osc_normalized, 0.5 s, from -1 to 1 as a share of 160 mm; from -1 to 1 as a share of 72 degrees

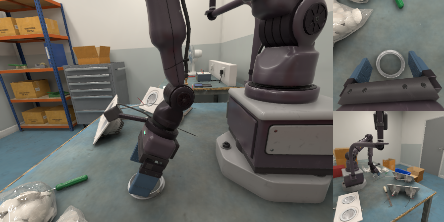R 298 86 39, 47 14 -87, 28 -96 0, 90. Camera 201 362 272, 11 -94 -33, -99 -10 -5

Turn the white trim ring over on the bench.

[0.008, -0.004, -0.086, 0.000, 0.000, 0.000, -0.92]
